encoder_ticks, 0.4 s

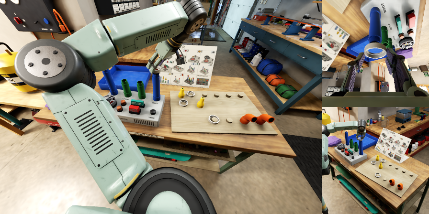R joints -60 122 72 102 92 108 80, 732 116 284, 32 52 -80, -85 52 0, 56. Torso joints 607. Base. Camera 235 13 518, 69 11 -72, 16 -99 0
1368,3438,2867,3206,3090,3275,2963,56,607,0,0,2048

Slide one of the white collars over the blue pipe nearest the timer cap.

1373,3444,2910,3285,3145,3261,2897,53,607,0,0,2048
